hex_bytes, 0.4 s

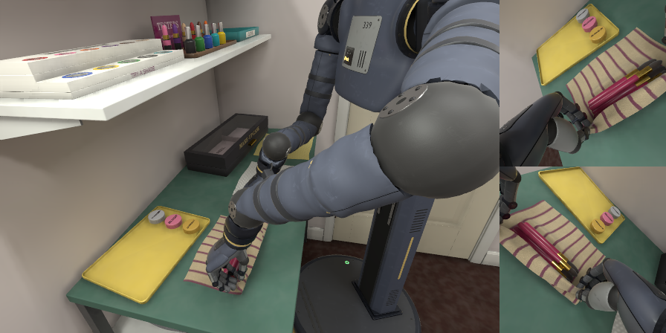R 5 516 603, 28 96 -8, -94 29 16, 0, tips 16 48 124, 21 61 125, 4 55 125, -13 52 121, -28 54 109. L -56 518 401, 28 96 -8, 92 -29 -26, 0, tips 16 -42 122, 21 -55 125, 4 -56 124, -12 -52 122, -28 -54 109. Base. Camera 1021, -3 50 87, 100 6 0

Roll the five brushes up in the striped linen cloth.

81373A85A66D7D27FFFFF8008008008008008008008008008008008008008008008058D186498380F808FFF800800800800800800800800800800800800800800800800800800
